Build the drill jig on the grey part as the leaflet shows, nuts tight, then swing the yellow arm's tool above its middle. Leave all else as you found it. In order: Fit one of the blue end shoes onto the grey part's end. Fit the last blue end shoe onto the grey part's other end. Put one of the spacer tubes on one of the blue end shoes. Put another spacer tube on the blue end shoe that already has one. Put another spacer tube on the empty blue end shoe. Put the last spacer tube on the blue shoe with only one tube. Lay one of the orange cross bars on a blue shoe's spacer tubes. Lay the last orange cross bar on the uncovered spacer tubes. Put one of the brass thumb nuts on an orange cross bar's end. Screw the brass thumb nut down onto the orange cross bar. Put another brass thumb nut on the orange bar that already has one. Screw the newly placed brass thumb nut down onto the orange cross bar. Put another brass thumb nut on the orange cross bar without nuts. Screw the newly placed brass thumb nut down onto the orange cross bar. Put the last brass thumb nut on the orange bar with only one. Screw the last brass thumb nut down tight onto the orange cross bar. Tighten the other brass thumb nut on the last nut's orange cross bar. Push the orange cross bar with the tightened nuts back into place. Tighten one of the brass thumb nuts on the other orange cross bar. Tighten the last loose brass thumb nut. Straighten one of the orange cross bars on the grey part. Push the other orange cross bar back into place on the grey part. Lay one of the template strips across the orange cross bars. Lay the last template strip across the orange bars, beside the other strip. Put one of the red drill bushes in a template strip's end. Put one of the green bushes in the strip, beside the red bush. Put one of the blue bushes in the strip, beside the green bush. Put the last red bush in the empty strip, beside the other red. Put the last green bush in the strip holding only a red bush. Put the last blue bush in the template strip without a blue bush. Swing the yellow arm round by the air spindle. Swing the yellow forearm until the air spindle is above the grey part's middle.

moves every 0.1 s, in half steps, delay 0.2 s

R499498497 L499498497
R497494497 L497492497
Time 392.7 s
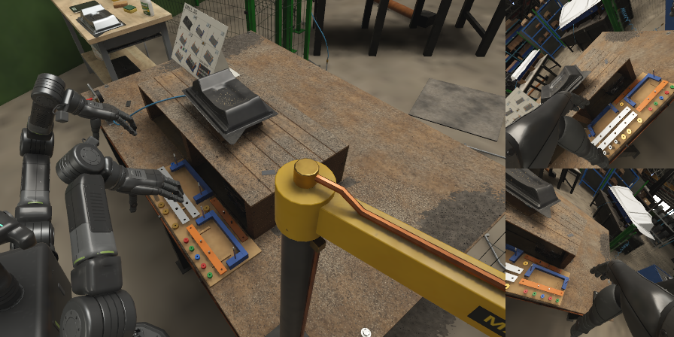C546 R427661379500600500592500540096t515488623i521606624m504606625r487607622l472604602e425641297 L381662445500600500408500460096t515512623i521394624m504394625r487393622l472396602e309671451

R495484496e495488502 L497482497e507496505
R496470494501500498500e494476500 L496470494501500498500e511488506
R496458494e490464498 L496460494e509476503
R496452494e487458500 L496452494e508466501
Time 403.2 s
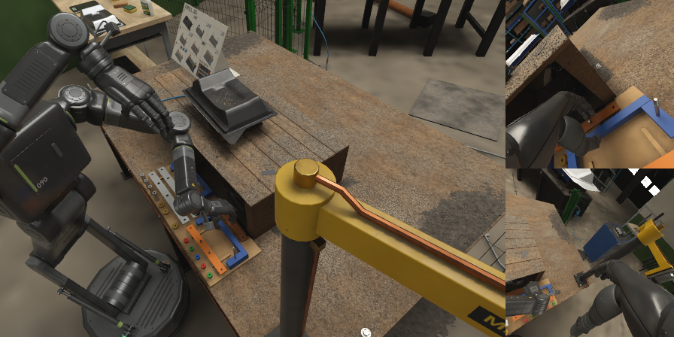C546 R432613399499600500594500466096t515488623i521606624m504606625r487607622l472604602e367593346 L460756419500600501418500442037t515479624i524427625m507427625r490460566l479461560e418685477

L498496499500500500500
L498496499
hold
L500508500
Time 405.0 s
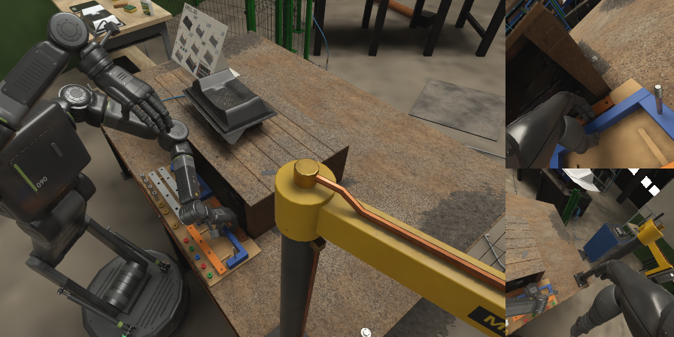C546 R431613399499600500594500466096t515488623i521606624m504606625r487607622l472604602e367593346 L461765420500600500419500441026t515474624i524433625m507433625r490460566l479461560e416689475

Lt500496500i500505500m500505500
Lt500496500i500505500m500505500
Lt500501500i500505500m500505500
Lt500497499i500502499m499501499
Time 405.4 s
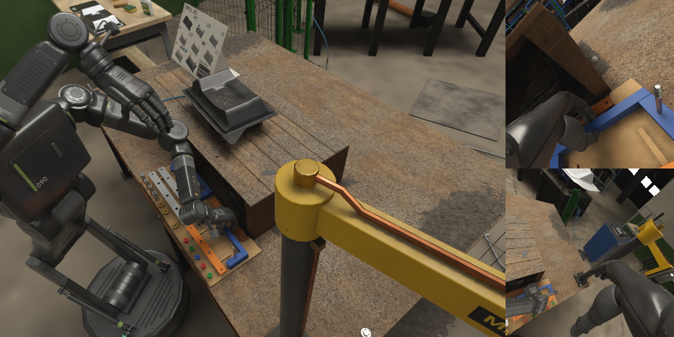C546 R431613399499600500594500466096t515488623i521606624m504606625r487607622l472604602e367593346 L461765420500600500419500441016t515470625i524439626m507439625r490460566l479461560e416689475

Lt501489497i499504498m499504498r500499498l500500499
Lt501481494i498507497m499507496r500500497l500500497
Lt502479493i498509497m500509496r500500497
Lr500500497l501500497
Li499510497r500500497
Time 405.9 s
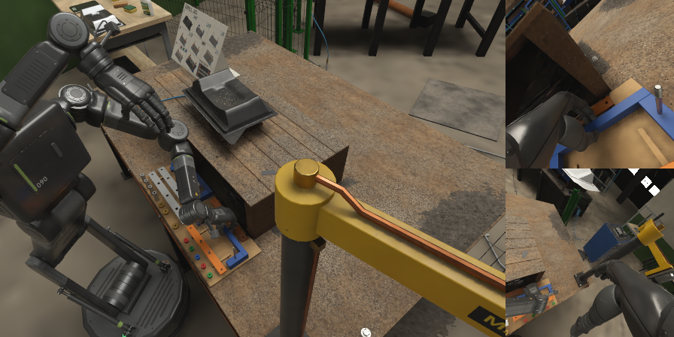C546 R432613399499600500594500466096t515488623i521606624m504606625r487607622l472604602e367593346 L461765420500600500419500441013t515469624i523440625m506440625r490460564l479461558e415689475

Lm499509496r500500497l501499498
Lr500500497l500500498
hold
Lr500499497l500500498
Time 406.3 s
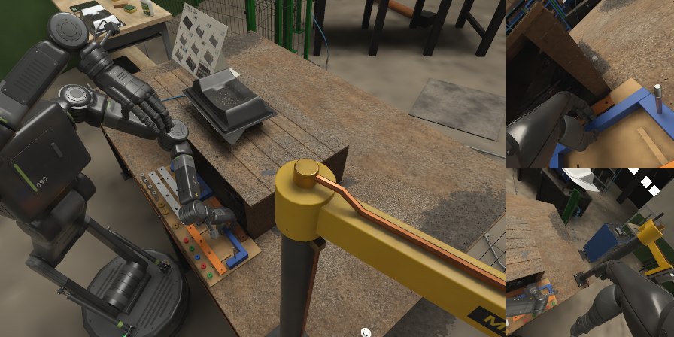C546 R431613399499600500594500466096t515488623i521606624m504606625r487607622l472604602e367593346 L461765420500600500419500441013t515469624i524441625m507441625r490460560l479460555e415689475

L498496499
L496494499
Lr500499499l500499499
hold
hold
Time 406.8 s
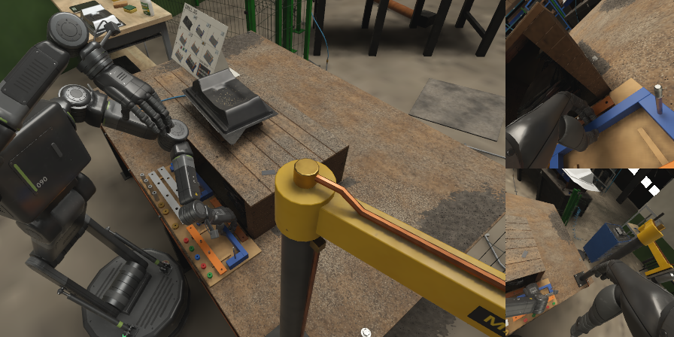C546 R432613399499600500594500466096t515488623i521606624m504606625r487607622l472604602e367593346 L461765420500600500419500441013t515469624i524441625m506441625r490459557l478460552e415689475

L498482499r500499499l500499499
L498470499
L499458497
L497452497e512478509
L496438494500504500500e515472512
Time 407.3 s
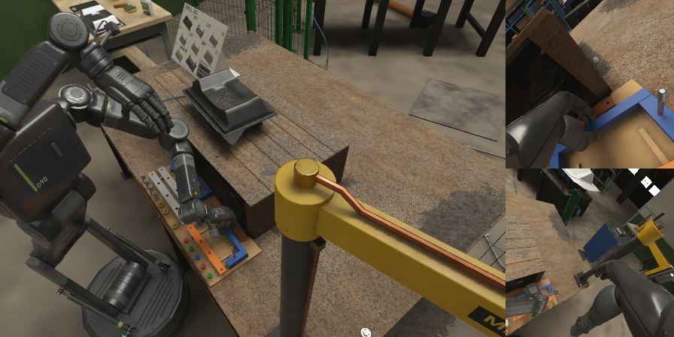C546 R432613399499600500594500466096t515488623i521606624m504606625r487607622l472604602e367593346 L460762420500600500419500441013t515469624i524441625m506441625r490458556l478459551e416687476

L493426489500510500500e516468514
L488408481500518500500e517460517
L483392477500528500500e520450520
L484382475500534500500e519444522
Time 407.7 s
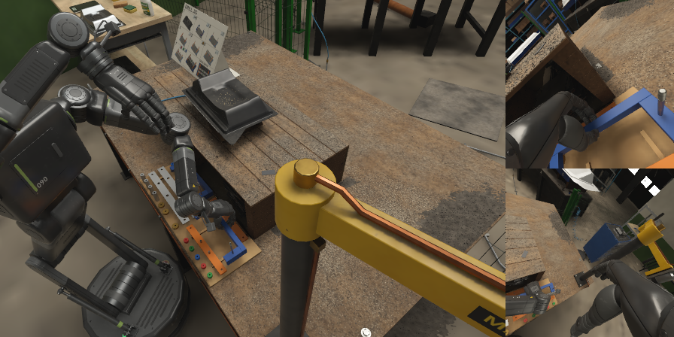C546 R432613399499600500594500466096t515488623i521606624m504606625r487607622l472604602e367593346 L460750419500600500417500445013t515469624i524441625m506441625r490458556l478458551e419681479

L487384478499536502500e517444523
L493380485499538502500e515440529
L500386496502540501500e510442536
L510388508500540500500e505440544
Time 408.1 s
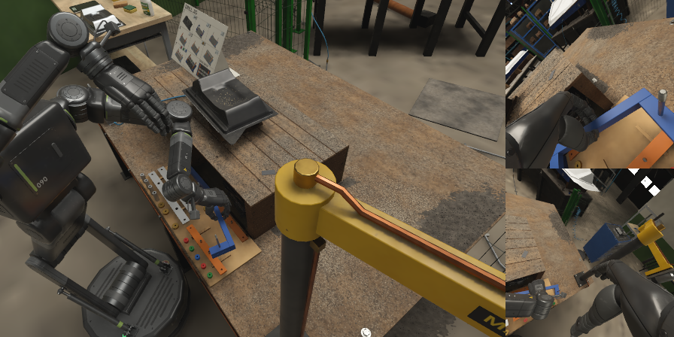C546 R431613399499600500594500466096t515488623i521606624m504606625r487607622l472604602e367593346 L457727414500600500406500466013t515469624i524441625m506441625r490458556l478458551e423669484

L518390520500540500500e499440553
L528392534500540500500e491444563
L536398546500538500500e485448569
L543406557499536502500
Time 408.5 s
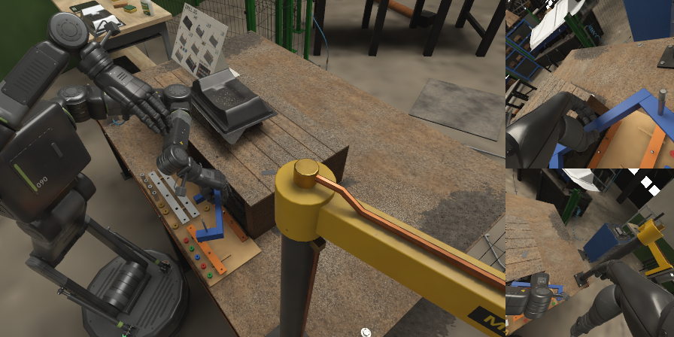C546 R432613399499600500594500466096t515488623i521606624m504606625r487607622l472604602e367593346 L460705416500600500400500494013t515469624i524441625m506441625r490458556l478458551e423658495

L550414566499534502500
L553426571500532500500
L559436577500530500500
L563448583500526500500
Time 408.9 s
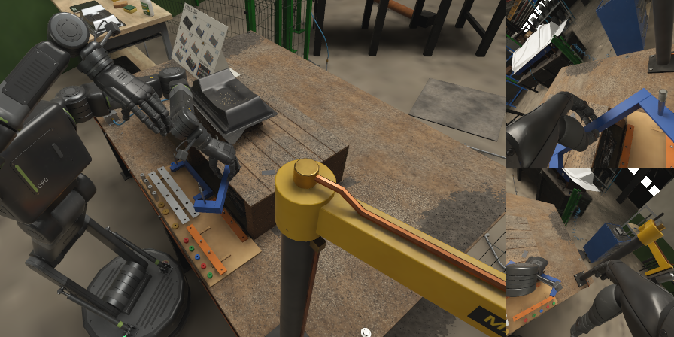C546 R432613399499600500594500466096t515488623i521606624m504606625r487607622l472604602e367594346 L470687429500600500402500519013t515469624i524441625m506441625r490458556l478458551e418650508

L563454588500524500500e474486541
L562466591500522500500e480488531
L563472594501522498500e482492525
L558480596501522498500e487498519
